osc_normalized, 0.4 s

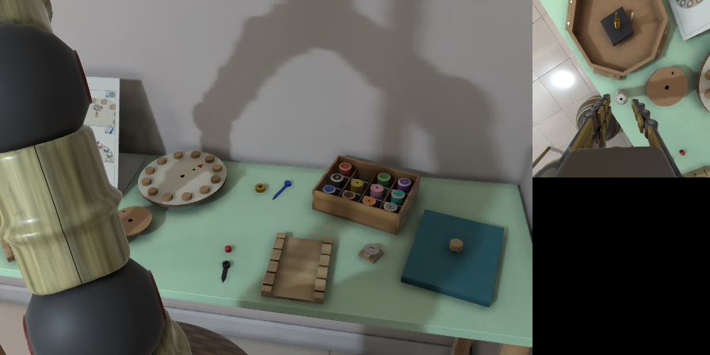R 426 382 90, -1 0 -100, 94 -34 0, 43. Base. Camera -217 -280 843, 74 29 -61, 33 -94 -5

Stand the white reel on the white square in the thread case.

[-0.003, 0.005, -0.113, 0.000, 0.000, 0.000, 0.35, 0.000, 0.000, 0.000]
